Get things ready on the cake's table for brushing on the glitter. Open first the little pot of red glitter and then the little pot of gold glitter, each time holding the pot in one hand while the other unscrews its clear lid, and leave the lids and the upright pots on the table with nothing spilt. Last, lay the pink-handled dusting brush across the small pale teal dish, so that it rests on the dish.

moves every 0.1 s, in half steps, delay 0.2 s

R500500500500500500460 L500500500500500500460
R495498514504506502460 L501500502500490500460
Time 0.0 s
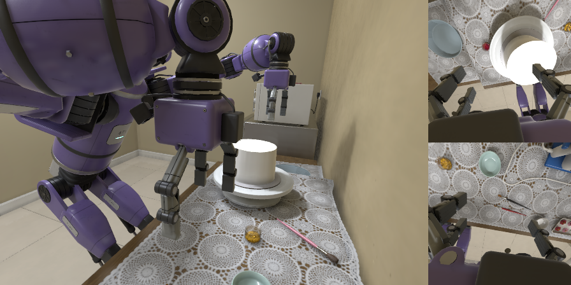C516 R493548321500600500462500408128e412500305 L555532443500600500462500408128e521485518

R490492533512518506460 L502500503500472500460
R480484560523532510500 L503500508500450500500
R469478589534546515500 L504500509500428500500
R462472609542556519460 L506498508500416500460e495492504
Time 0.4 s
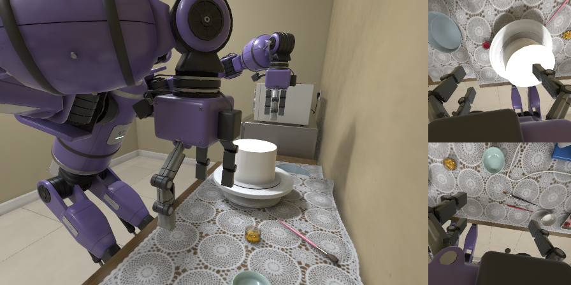C516 R492547326498600507453505412127e412500305 L556532443500600500477500403126e521485519

R461468620548564524460 L507498510500410500460e494490505
R460464623549564531472 L506498511500408500475e495492504
R462460622549562541500 L507500512500408500500e495494506
R466458617549558548500 L508498511500408500500e495494506
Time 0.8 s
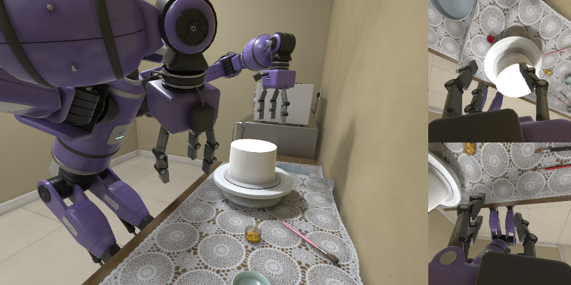C516 R483541351493592540418517446065e408499305 L557532445500600500542500409079e520484520

R469458611547554552500 L508498511500408500500e493494508
R472456605545550556500 L506500511500408500500
R474452598546544560500 L506498511500408500500
R477452588545538566500 L507498510500406500500
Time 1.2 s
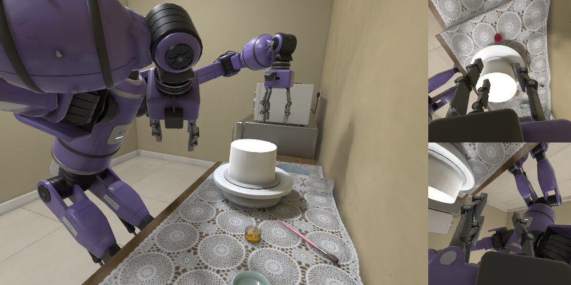C516 R476532376488568572401494489062e404498305 L559532448500600500591500459062e519483521

R481452580545534569500 L507500510500406500500e494492505
R485452572545528572500 L508500511500408500500e494490505
R486452564544520574500 L507498512500408500500e497494502
R490454556543512576500 L506500511500408500500e495494504
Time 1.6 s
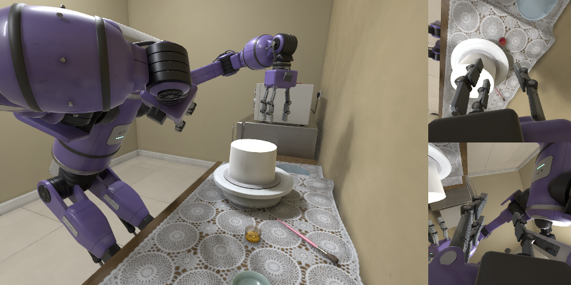C516 R471521396485533593416446506062e402499305 L560532450500600500595500531062e518482522

R494456548543504576500 L506502511500408500500
R495458539544498577500e526524495 L506504511500406500500
R497462532544492577500e532528496 L507506510500406500500
R501466524541484574500e543540497 L506508508500408500500
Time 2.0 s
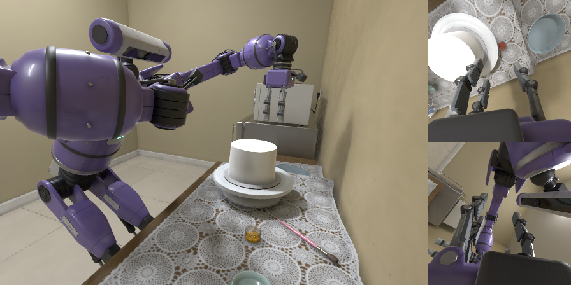C516 R468511408484493598461409487062e406503304 L561532453500600500551501586062e517481523

R504470515542476571500e549550498 L506512508500408500500
R506476508542470569500e554556502 L505514506500408500500
R506480505542464566500e556564505 L503516508500408500500
R508486501544458562500e563570510 L503518508500406500500
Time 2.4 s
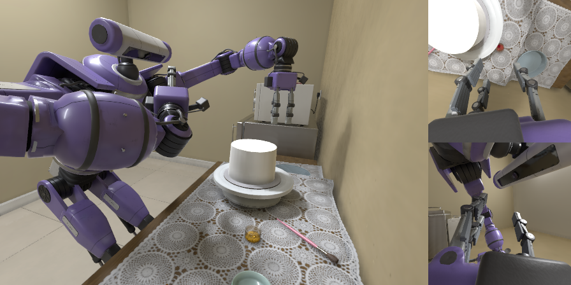C516 R469503412486453587519412456062e415511304 L563534455500600499481501598062e516480524

R511494494544452557500 L505520506500406500500
R516500491543448550500 L506528508500412500500
R517506489545446546500 L506536508500418500500
R517514489546440540500e570584542 L504562509500442500500e501510504
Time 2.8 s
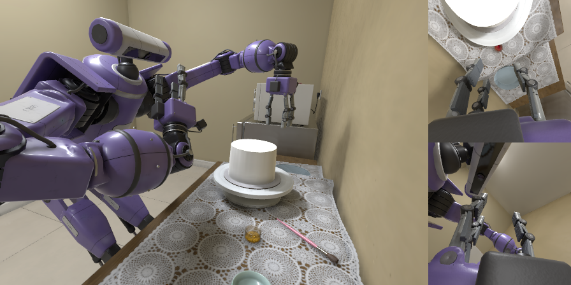C516 R471501412489422561570451449062e429526306 L564538456500600500421500561062e515480525

R517520489547436532500e573580553 L506598511500476500500e506520505
R518524491544438524500e566578560 L507616510e512530503
R520526493542442519500e556572560 L505618506e513532498
R515522493535452513500e542556551 L500598503
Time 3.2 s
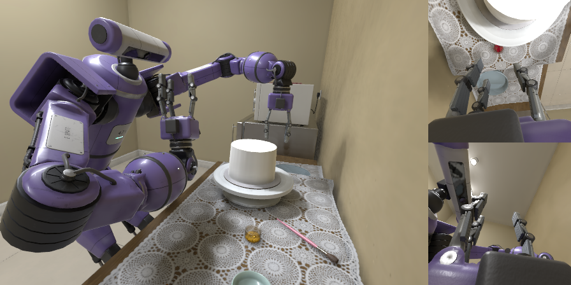C516 R475504409494403525597489480062e444545316 L565556458500600500405500530062e516483526

R509516496524466509500e525536536 L498570501
R505510496514480505500e513520520 L499540498
R502504499505494504500e505508506 L499514498
R500500500501500502500
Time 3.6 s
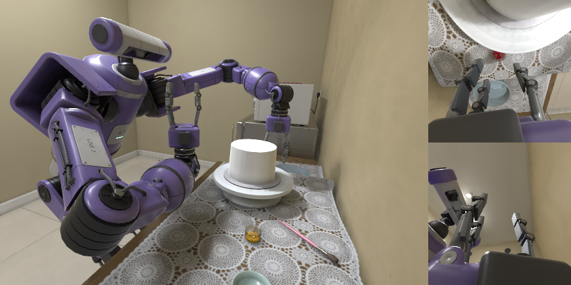C516 R478509408499400501599499512062e454558327 L565575459500600500405500530062e519489525

L500498500
L500500500
L500512500
L500528500
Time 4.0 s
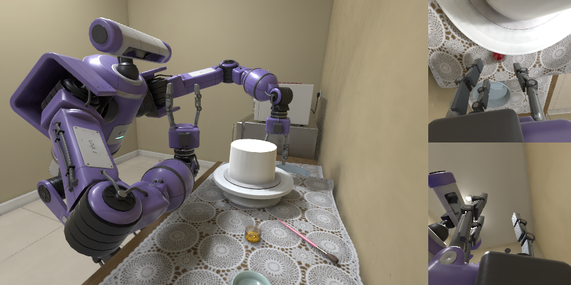C516 R478509408500400500599500513062e454559328 L565576459500600500405500531062e519490525

L500540500
L498546501
L498544501
L500540500500500500468
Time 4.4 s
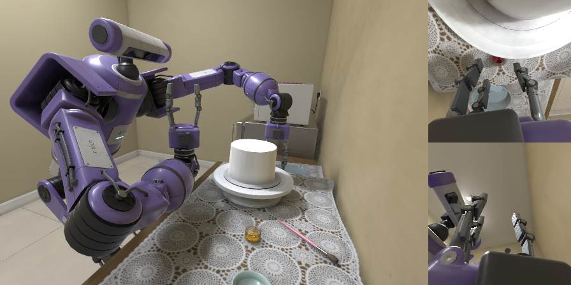C516 R478509408500400500599500513062e454559328 L565582459500600500405500531062e520492524

L500526500
hold
hold
hold
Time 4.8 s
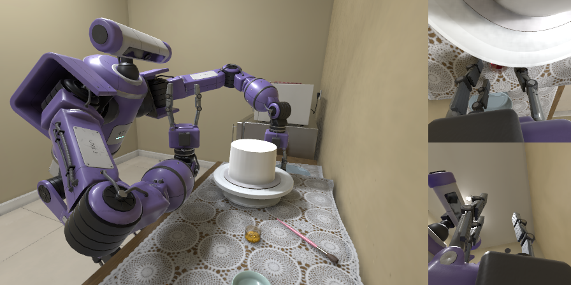C516 R478509408500400500599500513062e454559328 L565590459500600500405500531062e522495523

hold
hold
hold
hold
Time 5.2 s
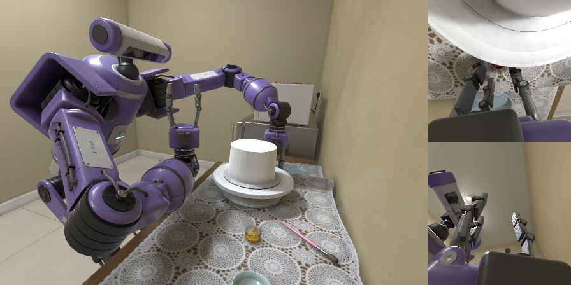C516 R478509408500400500599500513062e454559328 L565590459500600500405500531040e522495523

hold
L504478502500504500500
L508452507500510500500
L510422513500516500500
L512400516500520500500e481468517
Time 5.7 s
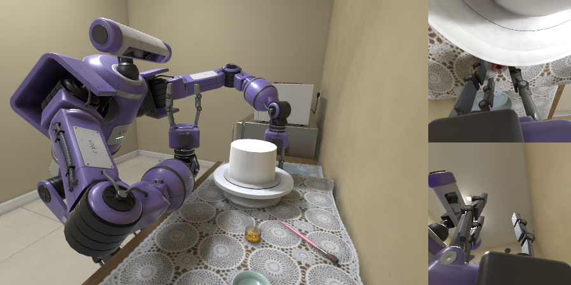C516 R478509408500400500599500513062e454559328 L565588459500600500405500532040e521494524

L508386514501524502500e481464512
L500382510501526502500e483470511
L488386501501532502500e483470508
L478396494501544502500
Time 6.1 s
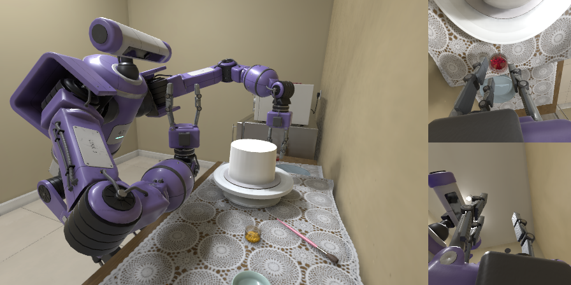C516 R478509408500400500599500513062e454558328 L568567462501600500411501546040e517488528

L474418489501564502500
L475440487501584502500
L472450486501592502500
L468452484500592500500
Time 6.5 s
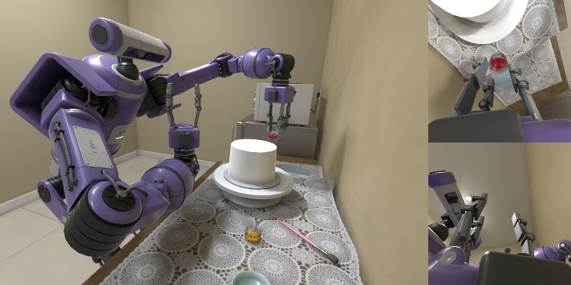C516 R478509408500400500599500513062e454559328 L564546462500600500427501569040e514483530

L465452481500592500500e495484496
L461454479501592502500e497482492
L458456474501592502500e500488493
L455458474500592500500e502488489
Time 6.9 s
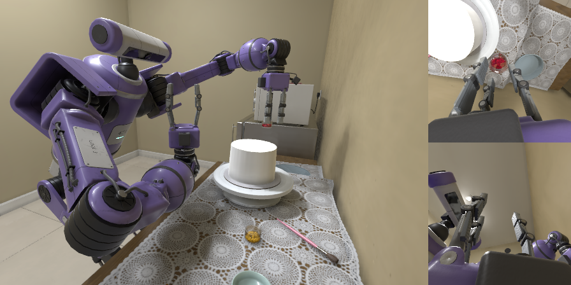C516 R478509408500400500599500513062e454559328 L557533458500600500499500600040e513481529

L452460474500592500500e500486490
L451458472500592500500e502488489
L451458472501592502500e503488485
L451460472500592503500e502486483
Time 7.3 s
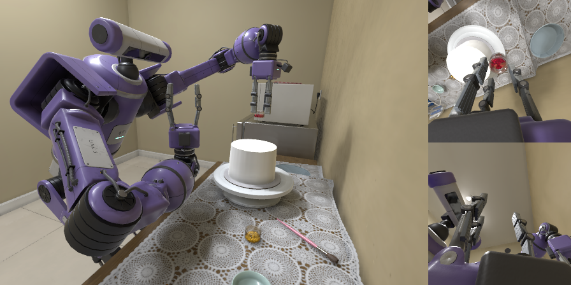C516 R478509408500400500599500513062e454558328 L546523452501600500565499576040e513478528

L454460472500590503500e503484480
L452460474500590500500e504486479
L451458472500592500500e505484476
L451458472501592502500
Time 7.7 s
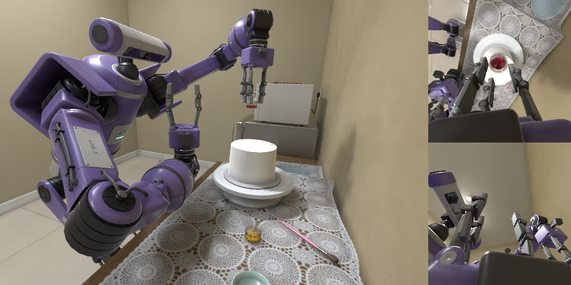C516 R478509408500400500599500513062e454559328 L536514446500600500599500515040e513474524

L451460472501592502500
L451460472500592500500
L452460474498592501500e504482469
L452460474501592502500e503480465
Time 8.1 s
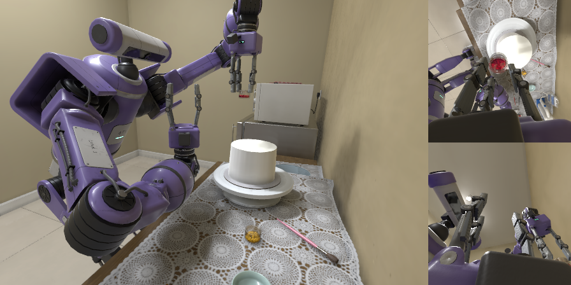C516 R478509408500400500599500513062e454559328 L524504440501600500584500446040e515471518

L451460472501592502500e505484461
L453462471500592500500e509488458
L454466472500592500500e509490458
L453470475501590502500e507490460
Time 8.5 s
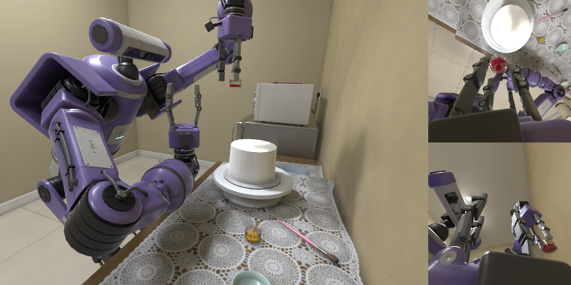C516 R478509408500400500599500513062e454559328 L513495433500600500527500404040e516468510

L452472474501590502500e507492457
L448474472500592500500e508494451
L441480469500592500500e507494450
L437486467501592502500e503490445
